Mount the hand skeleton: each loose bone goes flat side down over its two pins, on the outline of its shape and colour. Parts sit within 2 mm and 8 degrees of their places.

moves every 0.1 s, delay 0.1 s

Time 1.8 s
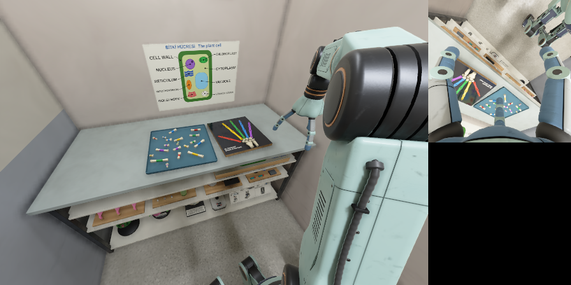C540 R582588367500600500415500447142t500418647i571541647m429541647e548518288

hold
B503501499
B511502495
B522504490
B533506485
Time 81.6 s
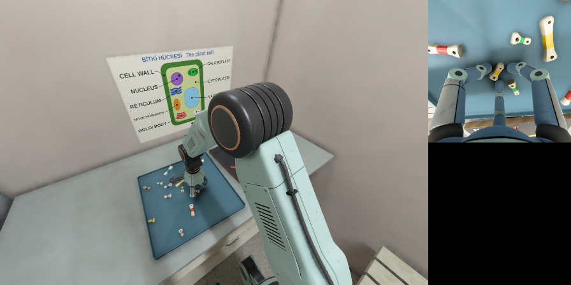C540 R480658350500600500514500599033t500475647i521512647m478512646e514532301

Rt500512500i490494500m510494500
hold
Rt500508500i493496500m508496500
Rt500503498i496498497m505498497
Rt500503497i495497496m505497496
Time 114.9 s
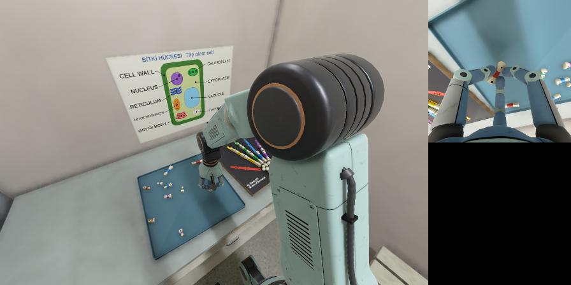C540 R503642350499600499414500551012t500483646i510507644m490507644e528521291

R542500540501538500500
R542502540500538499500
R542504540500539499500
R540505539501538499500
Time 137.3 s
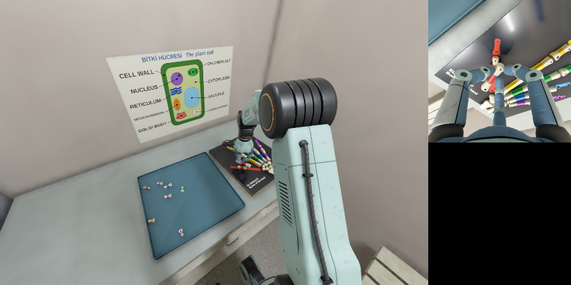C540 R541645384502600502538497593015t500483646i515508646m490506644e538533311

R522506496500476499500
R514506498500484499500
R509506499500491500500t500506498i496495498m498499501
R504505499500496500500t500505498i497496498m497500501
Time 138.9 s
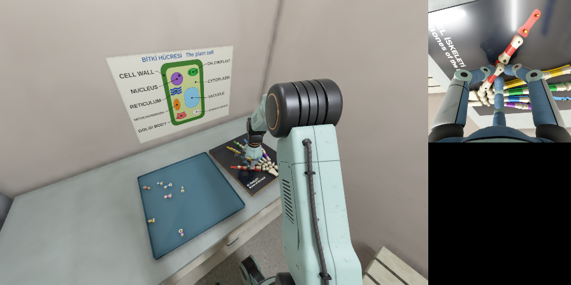C540 R550651382506600502509497600016t500483646i515508646m488506644e540534313

R500505500
R500505500
hold
hold
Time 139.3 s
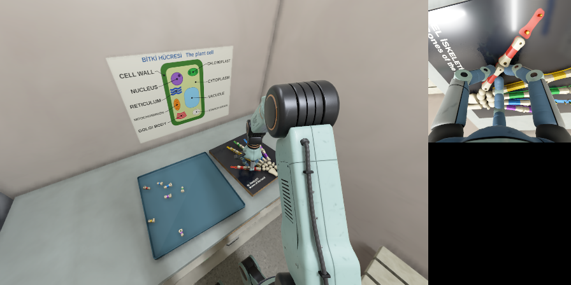C540 R550653382506600502509497600016t500483646i515509646m488506645e540535314

Rt500504499
Rt500501500i499499500
R500500500t500499500i501501500m499501500
Rt500497500i503502500m497502500
Rt500495499i505502499m495503500
Rt500490500i509504500m491505501
Ri510504501m492505502
Rt500495501i509504501m494504502
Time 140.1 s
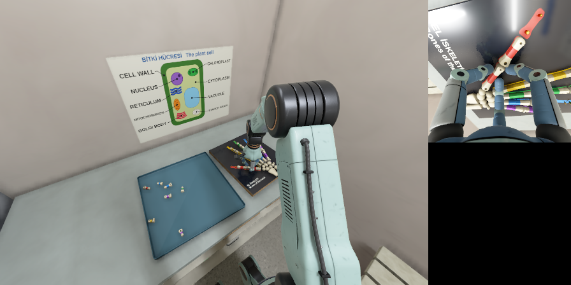C540 R550653382506600502509497600030t500475646i521512646m482510645e540535314

Ri504502500
R500500500t500499500i502501500
Ri500500501m499501500
R500500501i498499500m499501500
Rt500501500i499500500m501500500
R500500501t500505499i495498498m505497498
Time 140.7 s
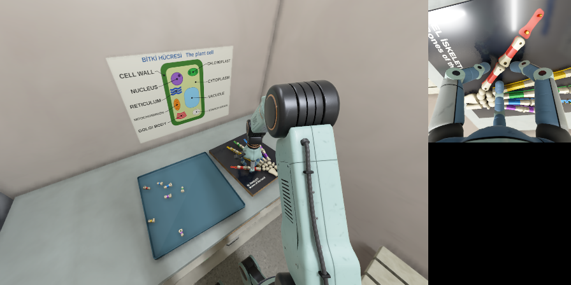C540 R550653382506600502509497600040t500472646i525514646m477513647e540535314

Rt500507498i493496497m508495497
R500500501t500499500i499499500m498501500
R500499501t500497501
R500497501i503502502
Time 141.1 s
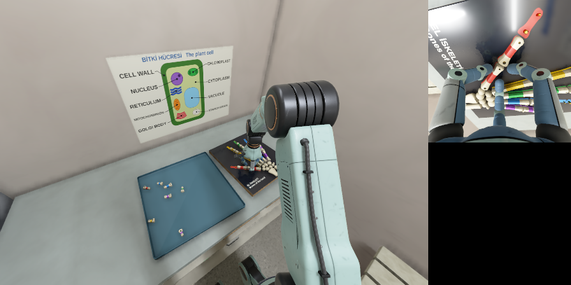C540 R550653383506600502509497600032t500475646i521512645m481511645e540535314

R500494501
R500490500
R500486499
R495484497
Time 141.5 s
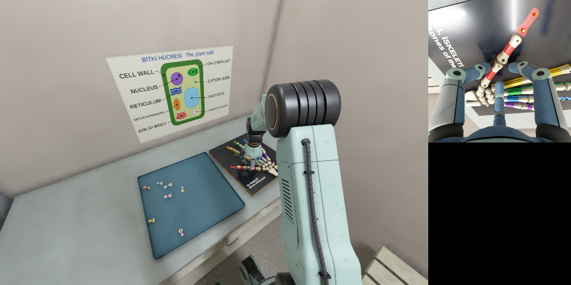C540 R550650383506600502509497600038t500473647i523514646m477513646e540533312

R488484493
R476486487500499500500
R465489481
R456493475499498501500
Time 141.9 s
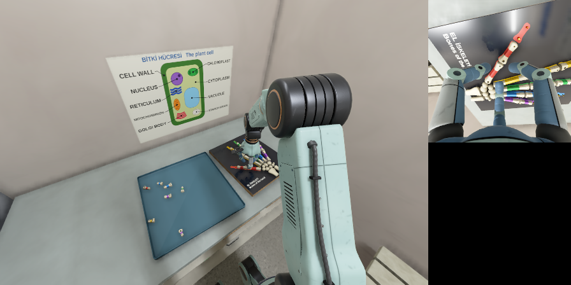C540 R542643379507600503508497600038t500473647i523514646m477513646e536528305

R451496472
R448498471499498501500
R448499471
R448500471499499502500
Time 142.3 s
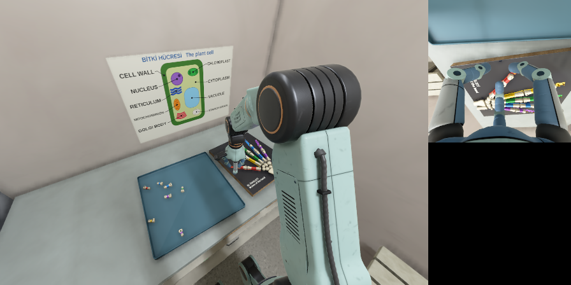C540 R521641367506600502505498600038t500473647i523514646m477513646e530525297

R448500471499498502500
R448500471499498502500
R447500470499498502500
R448500471
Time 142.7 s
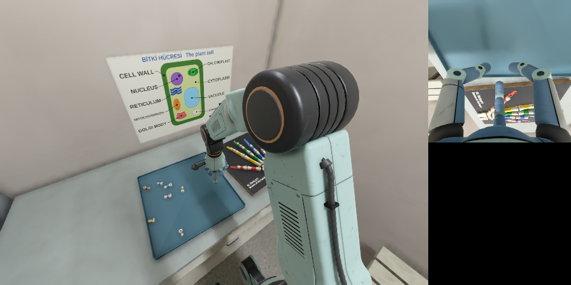C540 R501641356504600502503498600038t500473647i523514646m477513646e525523293

R449500472499499502500
R449500472499498502500
R449501472
R448504471499498502500
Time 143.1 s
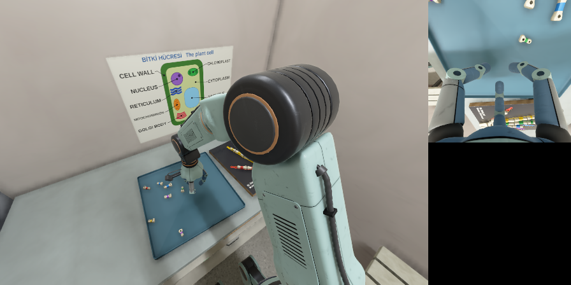C540 R475641341503600501500499600038t500473647i523514646m477513646e517524289

R448506471
R449509471499498502500
R451511473
R458513477
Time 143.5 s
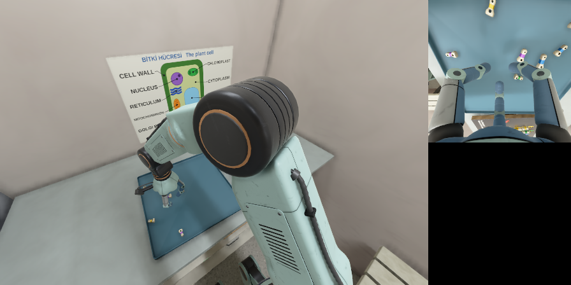C540 R452644329501600501498499600038t500473647i523514646m477513646e506529289

R467513482500499502500
R479513489
R488513493499499501500
R494510497
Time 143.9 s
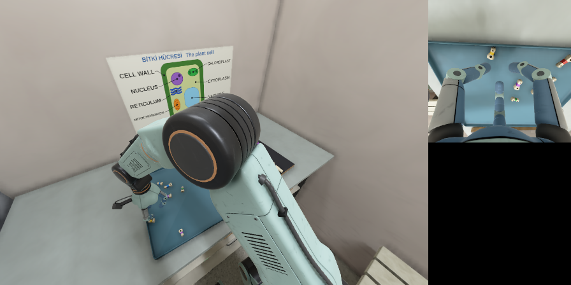C540 R440650322500600500497500600038t500473647i523514646m477513646e499534289

R498505500
hold
hold
hold
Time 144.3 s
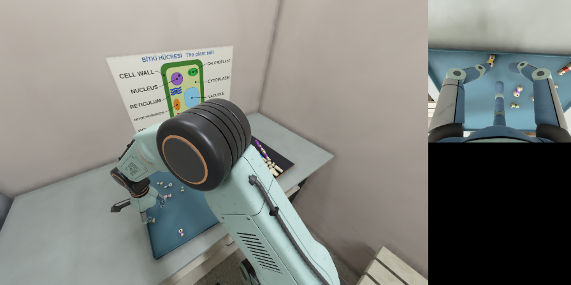C540 R439652321500600500496500600038t500473647i523514646m477513646e498534289

R500502500t500502500i498499500m501500500
R499504500t500505498i494496498m505497498
R499506500t500501500i499499500m501500500
R499507500t500504499i495497498m505497499
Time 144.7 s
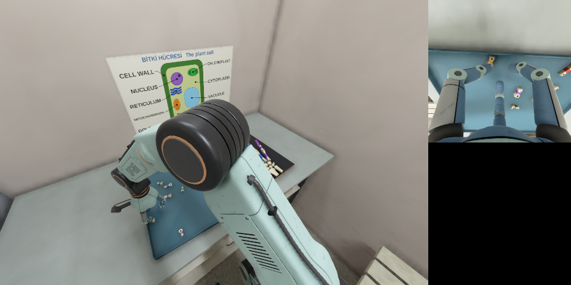C540 R438654321500600500496500600031t500477646i520511646m479512645e497535290

R500507500t500499501i500500501m499500501
R500506500t500503499i495497499m504498499
R501503502t500499501i502501501m499501501
R502501504
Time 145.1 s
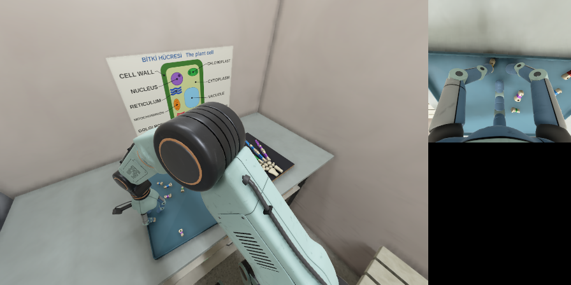C540 R438656322500600500496500600027t500478646i518510646m481511645e496536290

R504500508i503502501
R505500510
R505500508t500499500
R503500505
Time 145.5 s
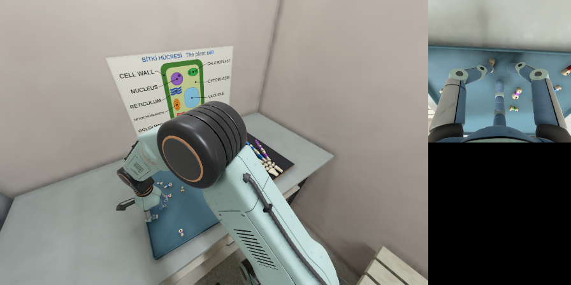C540 R440656325500600500496500600031t500476647i520512646m480512646e497536292

hold
R501501501
hold
R500500500
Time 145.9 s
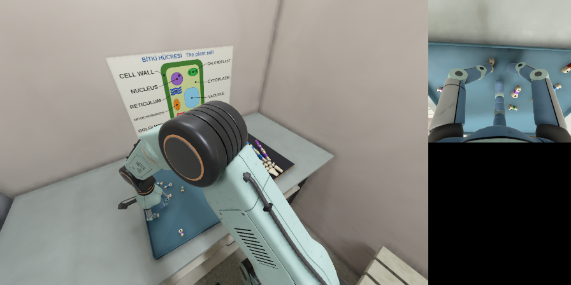C540 R441656326500600500496500600032t500476646i521512646m480512646e497536292

hold
R500499500t500502499i497499499m502499499
R500496500t500505498i493496497m506496497
R500492500t500506498i492495497m508495497
R500488500
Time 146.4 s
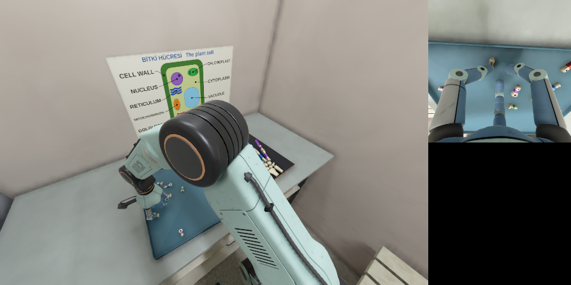C540 R441654326500600500496500600021t500480645i515509644m484509644e498536292

R499489497500498500500t500497502i505503503m496503503
R498495492500494500500
R497500489500492500500
R497501490500492500500i502501500
